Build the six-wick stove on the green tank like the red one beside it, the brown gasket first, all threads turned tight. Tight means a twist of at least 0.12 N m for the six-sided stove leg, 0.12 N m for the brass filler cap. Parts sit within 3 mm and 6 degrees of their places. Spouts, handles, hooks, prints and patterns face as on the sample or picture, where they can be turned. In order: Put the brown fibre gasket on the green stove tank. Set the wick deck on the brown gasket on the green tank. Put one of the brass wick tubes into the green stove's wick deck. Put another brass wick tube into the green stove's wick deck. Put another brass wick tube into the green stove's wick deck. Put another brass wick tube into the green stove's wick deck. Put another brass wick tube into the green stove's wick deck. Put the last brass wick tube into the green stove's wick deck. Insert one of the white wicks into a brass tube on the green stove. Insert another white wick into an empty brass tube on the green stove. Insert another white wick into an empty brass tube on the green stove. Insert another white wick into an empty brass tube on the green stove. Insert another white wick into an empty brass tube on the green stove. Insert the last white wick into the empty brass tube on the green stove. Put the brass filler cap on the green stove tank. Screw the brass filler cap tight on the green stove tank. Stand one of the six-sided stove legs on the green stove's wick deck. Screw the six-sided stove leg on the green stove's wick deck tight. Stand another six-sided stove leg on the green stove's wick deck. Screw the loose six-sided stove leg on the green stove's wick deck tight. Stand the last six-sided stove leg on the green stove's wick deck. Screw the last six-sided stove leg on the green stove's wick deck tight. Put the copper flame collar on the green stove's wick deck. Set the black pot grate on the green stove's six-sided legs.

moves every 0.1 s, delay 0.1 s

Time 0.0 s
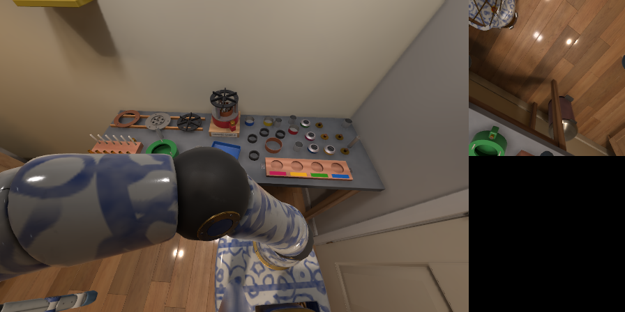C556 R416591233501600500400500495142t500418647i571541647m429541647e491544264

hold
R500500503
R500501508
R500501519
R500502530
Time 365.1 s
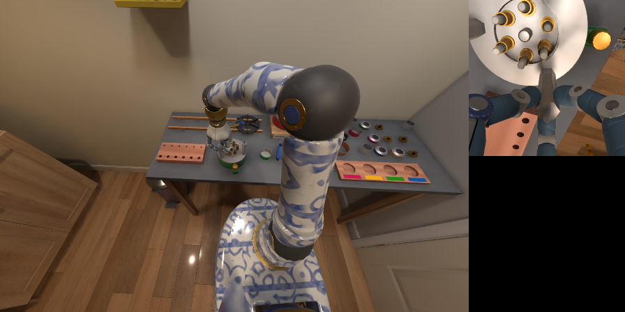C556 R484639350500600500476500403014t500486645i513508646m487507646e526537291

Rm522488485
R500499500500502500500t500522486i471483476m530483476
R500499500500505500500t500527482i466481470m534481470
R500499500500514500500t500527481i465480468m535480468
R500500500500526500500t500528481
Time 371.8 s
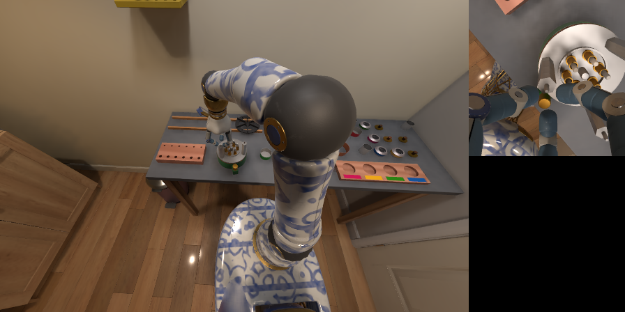C556 R485627350500600500592500540020t500483645i517509645m485510646e520535282

R545490506t500483501i513508501m485507501
R555501508t500481500i516510500m483509500
R561509509t500481500i517510500m482510500
R563513509t500481500i517510500m482510500
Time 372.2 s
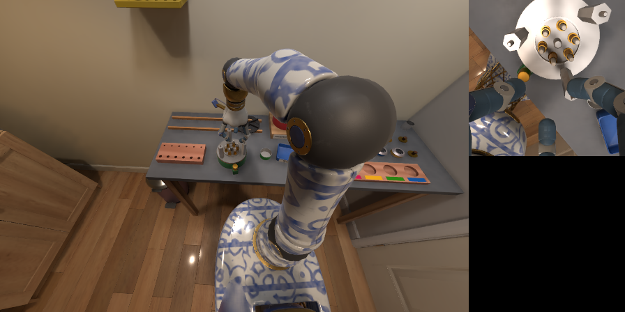C556 R502622352499600500592501540050t500466646i529516647m472517647e526533278

R563515509t500483500i516509500m484509500
R563515508
R562515508t500494500
R562514508
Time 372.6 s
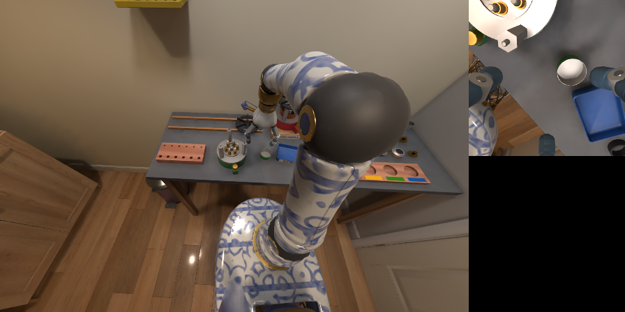C556 R529628356499600499592501540093t500445646i547527647m453527647e530534281

R563515509
R563515509
R562514509
R563514509
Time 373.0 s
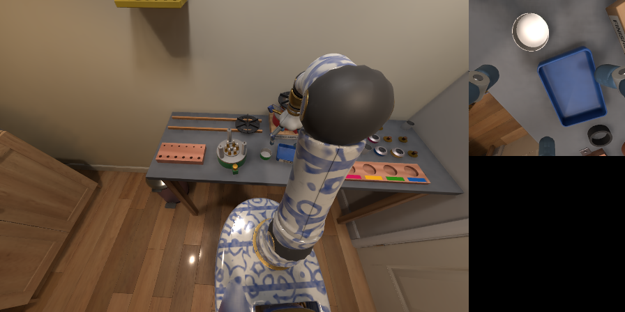C556 R555635359499600499592501540097t500443646i549528647m451528647e533536290

R563514509
R563514509
R562514509
R562514509501500498500
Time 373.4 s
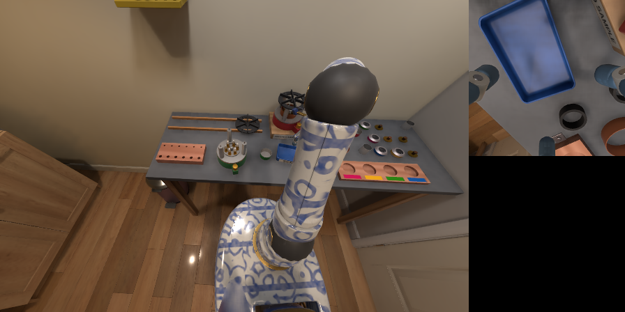C556 R582641363499600499592501540098t500443646i549528647m451529647e541542303

R563514509
R562514509
R562515509
R559516509
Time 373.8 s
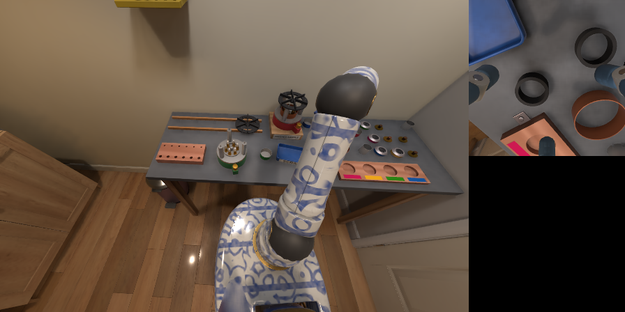C556 R608647366500600499592501540098t500443646i549528647m451529647e554553314

R554517508
R544517507
R531516505
R517514504
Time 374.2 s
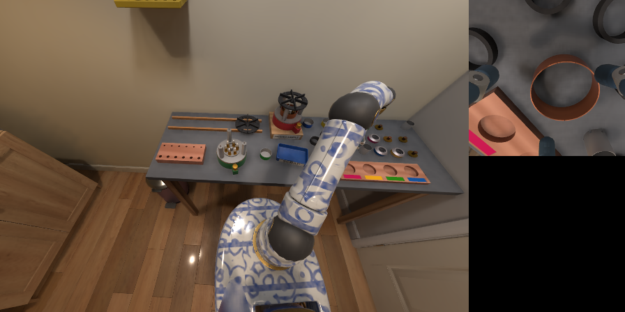C556 R631654369500600499592501540098t500443646i549528647m451529647e570567321

R507510503
hold
hold
hold
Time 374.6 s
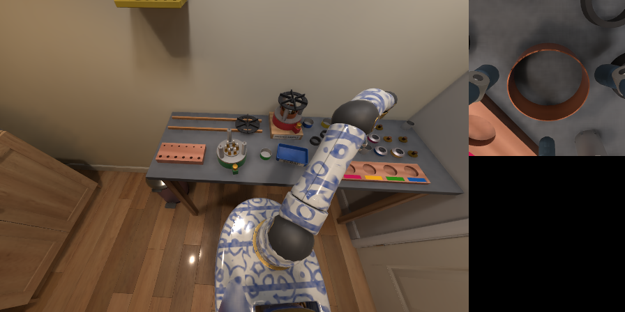C556 R636658370500600500592500540098t500443646i549528647m451529647e574572322

R499503501
R499507502
R499511502
R499513502
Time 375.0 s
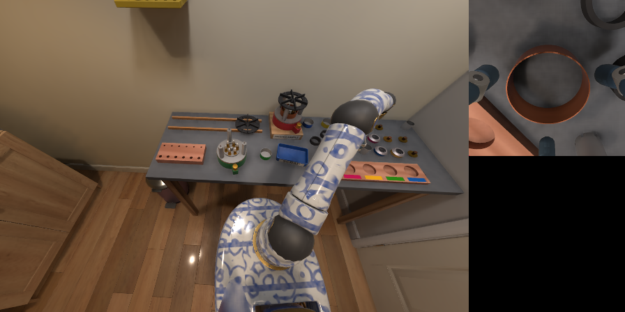C556 R636660371500600500592500540098t500443646i549528647m451529647e574573323

R499512501
R500509501
R500505500
hold
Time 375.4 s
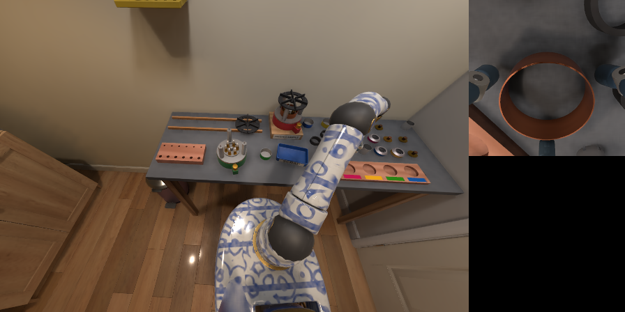C556 R635665371500600500592500540098t500443646i549528647m451529647e575575324

hold
Rt500504500i497499500m502499500
Rt500510500i492496500m507496500
Rt500513500i489494500m510494500
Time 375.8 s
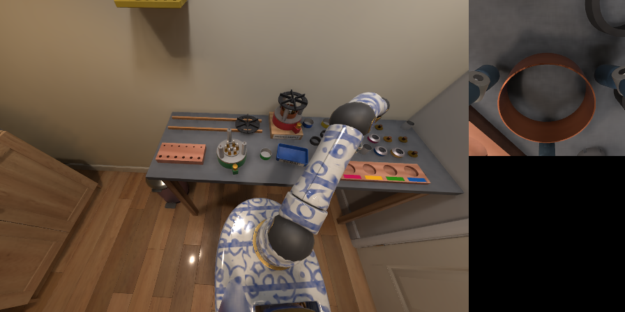C556 R635665371500600500592500540095t500445646i548528647m451528647e575575324

Rt500510500i490494500m510494500
Rt500499500i499499500m501499500
Rt500502500i495497500m505497500
Rt500507499i490494499m510494499
Rt500510498i488493498m512493498
hold
Rt500509499
hold
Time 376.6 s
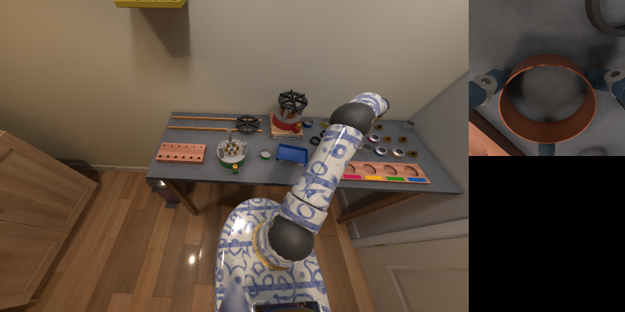C556 R635665371500600500592500540082t500451646i543524646m457525647e575575324

hold
R500494500
R499488500
R493479499500501500500
R485471499500503500500
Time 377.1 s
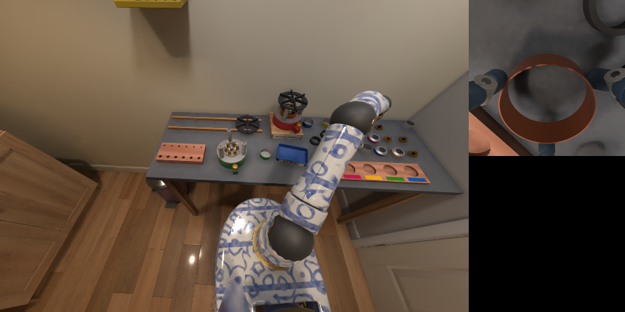C556 R635662371500600500592500540082t500451646i543524646m457525647e574574323

R470468498500505500500
R455471496500507500500e462466492
R444476495500508501500
R439480495500509501500
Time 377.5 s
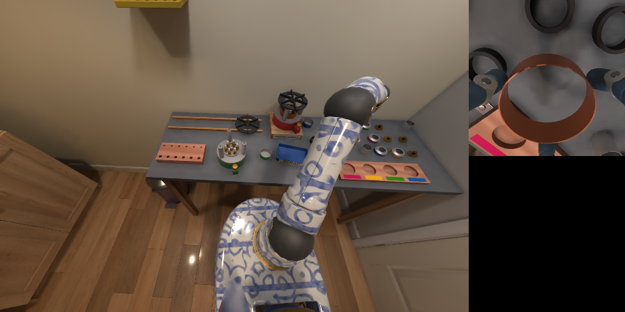C556 R621650370501600501595499532082t500451646i543524646m457525647e564562320

R437483495499510501500
R436484495499510501500
R436485495499510500500
R437485495499510501500
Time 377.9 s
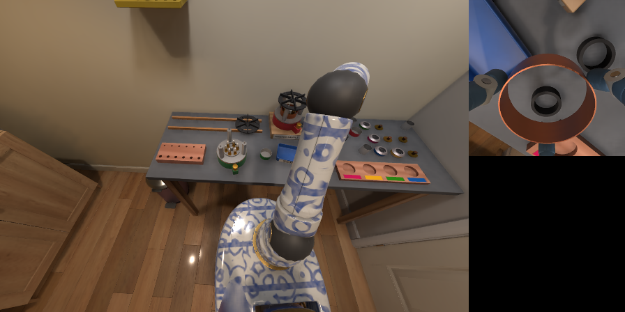C556 R595643368501600501598499519082t500451646i543524646m457525647e546549312

R436484495499510501500
R436484496499510501500
R437485495500510501500
R437485495500510501500
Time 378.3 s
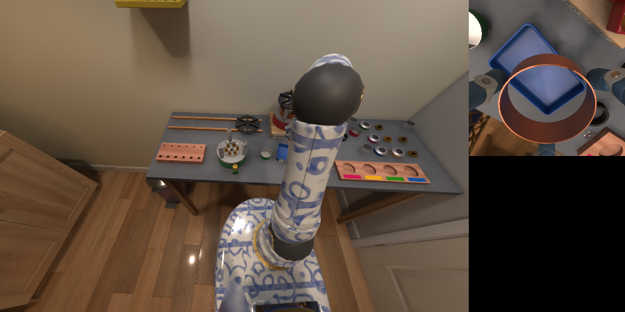C556 R568636366501600500600499504082t500451646i542524646m457525647e534541301

R437485495499509501500
R437485495499509501500
R437485495500510501500
R438484495500510501500
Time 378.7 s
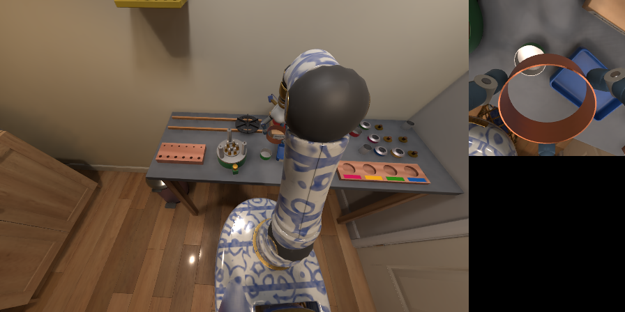C556 R541630364501600500600499491082t500451646i542524646m457525647e527537290

R438484495499510501500
R437485495499510500500
R439487496500509500500
R443491496500509501500
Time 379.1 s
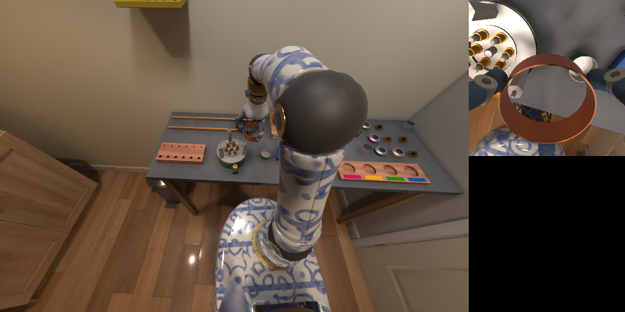C556 R515623362501600500597499476082t500451646i542524646m457525647e523535284

R452498496500508501500
R462505497500506501500
R478510498
R490510500500501501500
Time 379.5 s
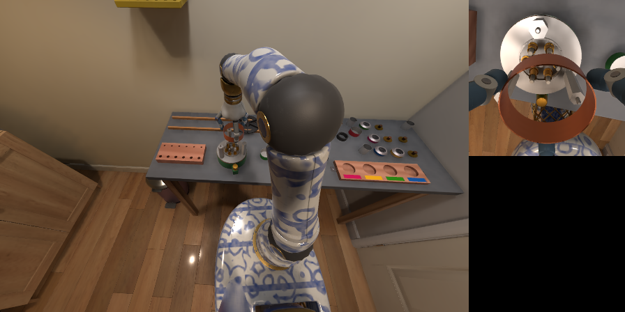C556 R496623360501600500594499467082t500451646i542524646m457525647e518536285

R498506500i489495499m511492499
hold
hold
hold
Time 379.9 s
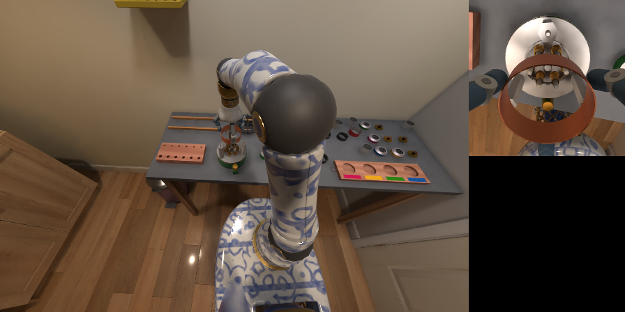C556 R495626360500600500594500466082t500451646i542525646m456524647e516537286

hold
hold
R500500500
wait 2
R501500500
hold
Ri490493499m512493499
R500504500
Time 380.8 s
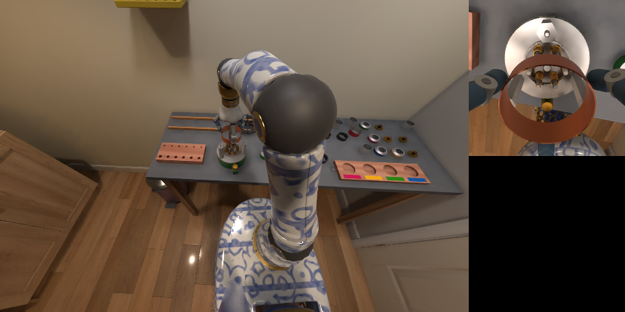C556 R495626360500600500594500466082t500451646i542525646m456524647e517537286

R500509499
R501516499500500499500
R501521500e491503504
R500524500
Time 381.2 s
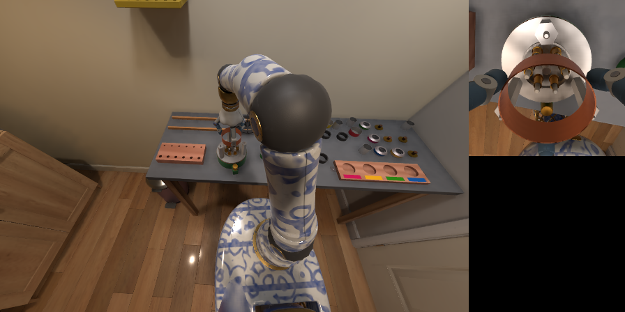C556 R495631360501600500594499466082t500451646i543524646m457525647e516537287

R499524500
R500524500
R501523500
R500518500
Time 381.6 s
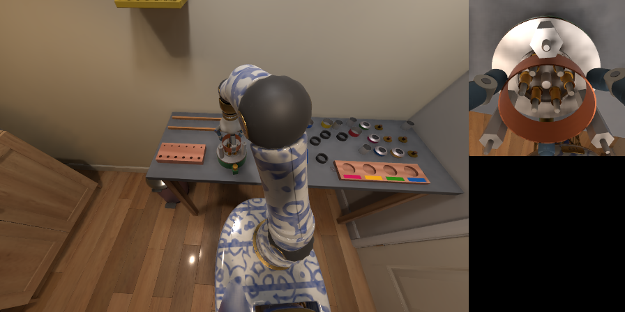C556 R495642360501600500594499466082t500451646i543524646m457525647e512539290

R500512500
R500506499
hold
hold
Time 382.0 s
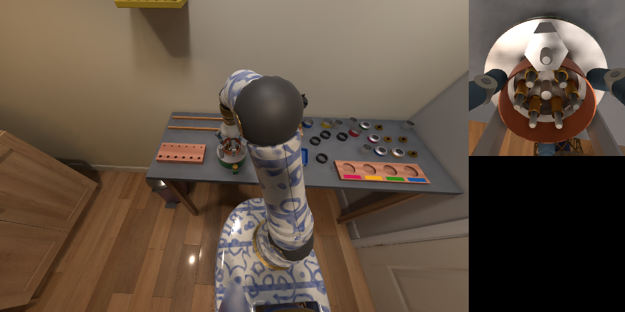C556 R495646360501600500594499466082t500451646i543524647m457525647e510541292

hold
R500500500
R500502500501500501500
R499504500
R500505500
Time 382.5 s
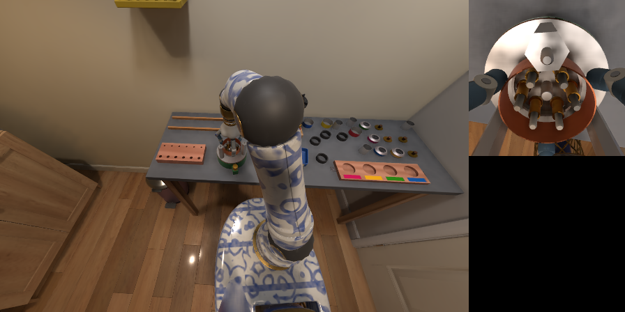C556 R495647360500600501594500466082t500451646i543524647m457525647e510541292

R500505500
R500505500
R500505500
R500505500
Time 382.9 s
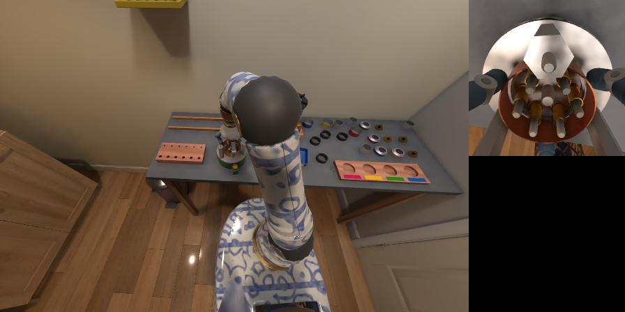C556 R495649360500600501594500466082t500451646i543524646m457525647e510541292

R501504500
R501504500
R500503500
hold
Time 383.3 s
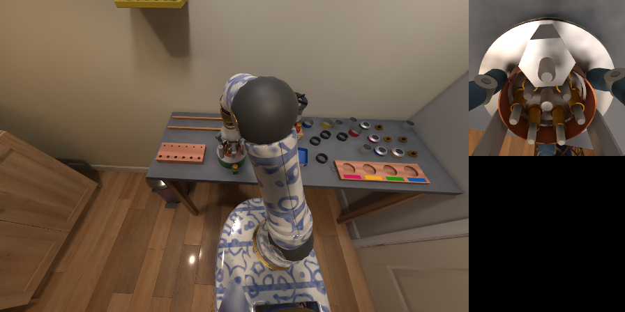C556 R495651360500600501594500466082t500451646i543524646m457525647e509542293

R500500500
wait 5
Rt500506499i492496499m507495499
Rt500502500i498499500m502498500
Rt500499500i501500500m499500500
Rt500499500i501501500m499501500
Rt500498500i502501500m499501500
Rt500498500i502501500m498501500
Rt500495500i504503500m496503500
hold
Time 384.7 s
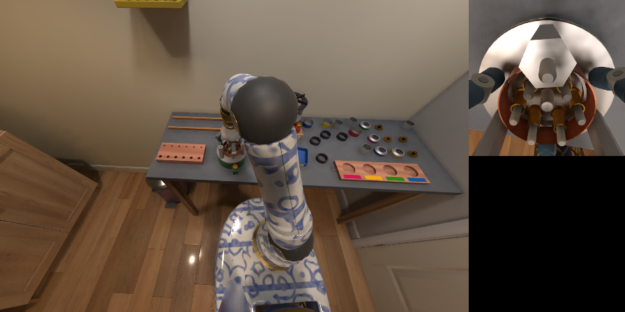C556 R495651360500600501594500466088t500448646i545525646m454526647e509542293

Rm498501500
hold
R500499500
R500494500
R500488500
